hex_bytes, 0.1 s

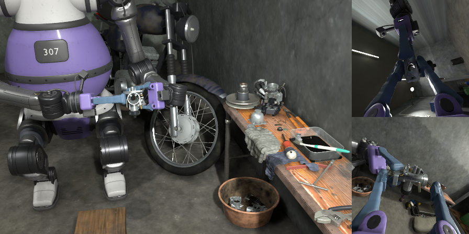R -167 407 1024, 100 -3 9, 8 -34 -94, 100. L -145 421 1064, -64 -25 -72, 6 93 -37, 28. Camera 615, -1 42 91, 100 3 0

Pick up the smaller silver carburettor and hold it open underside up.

7FC7FB882800800800000800800800800800800FFF
